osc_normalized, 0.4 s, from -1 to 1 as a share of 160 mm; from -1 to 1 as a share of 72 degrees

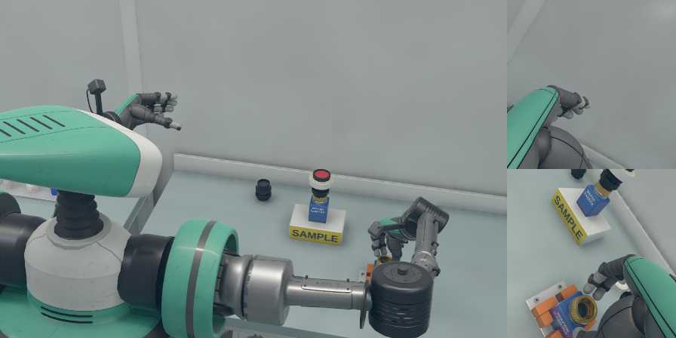R 451 -501 83, -1 -2 -100, 87 49 -2, 41, tips 15 19 124, 24 75 125, 7 75 125, -9 39 64, -22 40 58. L 483 -13 374, 38 -90 -20, -92 -38 -1, 96, tips 15 12 123, 21 -106 124, 4 -106 125, -13 -107 122, -28 -104 102. Base. Camera -754 -450 1126, 81 17 -57, 21 -98 1

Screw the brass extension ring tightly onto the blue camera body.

[0.000, 0.002, -0.005, 0.004, 0.006, 0.640, 0.33, -0.001, 0.026, 0.000, 0.001, -0.033, 0.000, 0.000, -0.032, 0.000, -0.006, 0.005, 0.004, 0.005, -0.010, 0.010, 0.000, 0.000, 0.000, 0.000, 0.000, 0.000, -1.00, 0.000, 0.000, 0.000, 0.000, 0.000, 0.000, 0.000, 0.000, 0.000, 0.000, 0.000, 0.000, 0.000, 0.000, 0.000, 0.000, 0.000, 0.000]
